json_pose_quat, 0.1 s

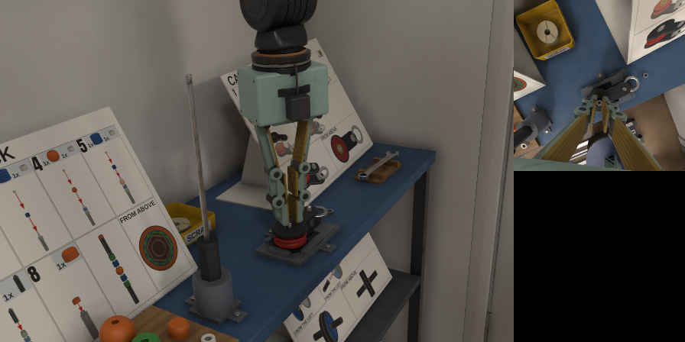R 720 -206 79, 0 0 -100, -55 -84 0, 12. Camera 272 506 495, 54 -75 -38, -83 -56 -7
{"arm": {"position": [0.720, -0.206, 0.079], "rotation": [0.001, -0.959, 0.284, 0.000], "gripper": 0.012}}

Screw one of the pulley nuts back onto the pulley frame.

{"arm": {"position": [0.720, -0.206, 0.072], "gripper": 0.000}}
